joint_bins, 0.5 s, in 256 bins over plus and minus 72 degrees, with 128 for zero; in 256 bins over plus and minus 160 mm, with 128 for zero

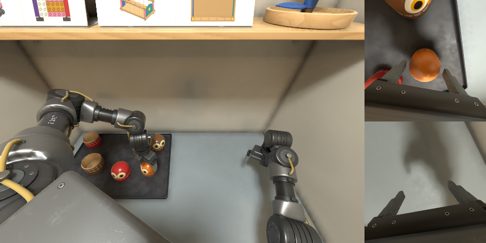R joints 37 -10 -10 70 -5 -108 18, 612 -116 102, 0 0 -100, 0 -100 0, 110. L joints 72 60 -105 115 -65 -21 137, 381 387 64, 0 0 -100, -7 -100 0, 92. Torso joints 795. Base. Head 29 43. Camera 123 40 737, 64 35 -68, 48 -88 0

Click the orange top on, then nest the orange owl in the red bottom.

128 128 128 128 128 128 128 255 122 125 127 121 134 126 122 214 128 128 128 128 128 128
